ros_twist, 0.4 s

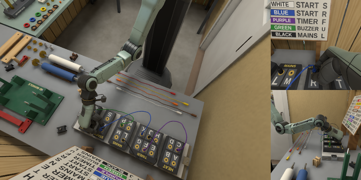R 778 46 83, 5 53 -85, 99 -14 -3, 2, tips 18 41 149, 21 70 151, 8 54 76, -14 51 67. Base. Camera 789 249 852, -36 -19 -91, -50 86 2

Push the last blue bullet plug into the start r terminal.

twist: {linear: {x: -0.001, y: -0.030, z: 0.071}, angular: {x: 0.00, y: -0.03, z: 0.00}}
gripper: {position: 0.006}
thumb: {thumb_x: -0.001, thumb_y: -0.013, thumb_z: -0.002}
index: {index_x: -0.003, index_y: 0.014, index_z: -0.001}
middle: {middle_x: 0.000, middle_y: 0.000, middle_z: 0.004}
ring: {ring_x: 0.000, ring_y: 0.000, ring_z: 0.003}
cmd_vel: {linear: {x: 0.000, y: 0.000}, angular: {z: 0.000}}
